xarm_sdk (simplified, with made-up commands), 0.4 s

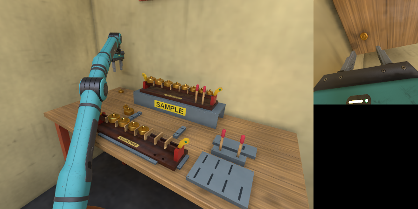R 569 800 196, 1 2 -100, -91 -41 -2, 60. Base. Camera 149 -463 479, 48 78 -41, 85 -52 1
arm.set_servo_cartesian([569.0, 799.6, 196.2, -179.1, 0.6, -65.7])
arm.set_gripper_position(460)
base.move(0.0, 0.0, 0.0)

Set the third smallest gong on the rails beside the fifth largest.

arm.set_servo_cartesian([569.2, 800.1, 195.7, -179.2, 0.5, -65.7])
base.move(-2.1, 6.4, 0.0)
